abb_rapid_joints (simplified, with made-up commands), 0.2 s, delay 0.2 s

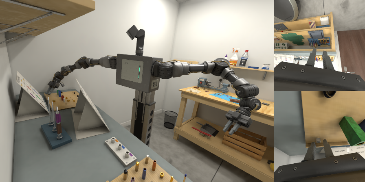R joints 73 80 -115 48 -14 40 78, 458 -798 891, 60 12 -79, -19 98 1, 26. L joints 72 131 -110 88 -35 51 27, 94 701 975, 59 -32 -74, 54 84 7, 22. Torso joints 771. Base. Camera 917 616 1341, -79 -55 -28, -59 80 9
T_ROB_R: MoveAbsJ [73.4,80.1,-115.0,47.9,-13.9,40.3,78.1], v10, fine, tool0;
T_ROB_R: g_MoveTo 26.5;
T_ROB_L: MoveAbsJ [71.7,130.8,-109.7,88.1,-34.7,51.0,27.1], v10, fine, tool0;
T_ROB_L: g_MoveTo 22.4;
Set_torso [771.3];
Set_base [0.0,0.0,0.0];

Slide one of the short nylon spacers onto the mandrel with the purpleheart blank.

T_ROB_R: MoveAbsJ [71.3,79.6,-114.4,47.1,-12.0,40.5,79.2], v50, fine, tool0;
